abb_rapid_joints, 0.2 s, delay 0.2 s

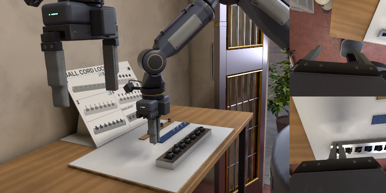R joints -20 52 2 89 -27 50 46, 492 -28 82, 0 0 -100, -8 -100 0, 6. L joints -4 9 -14 92 -18 77 -6, 417 342 297, 0 0 -100, 0 -100 0, 110. Torso joints 507. Camera 151 675 369, 45 -87 -20, -89 -45 -5
T_ROB_R: MoveAbsJ [-20.4,51.8,2.2,89.0,-26.9,49.9,45.8], vmax, fine, tool0;
T_ROB_R: g_MoveTo 6.3;
T_ROB_L: MoveAbsJ [-4.5,9.1,-14.0,91.8,-18.1,76.7,-5.5], vmax, fine, tool0;
T_ROB_L: g_MoveTo 110.0;
Set_torso [507.2];

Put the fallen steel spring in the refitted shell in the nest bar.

T_ROB_R: MoveAbsJ [-23.0,47.9,1.6,98.6,-27.7,45.5,50.5], vmax, fine, tool0;
T_ROB_R: g_MoveTo 6.6;
T_ROB_L: MoveAbsJ [-4.4,9.2,-14.0,91.8,-18.1,76.6,-5.5], vmax, fine, tool0;
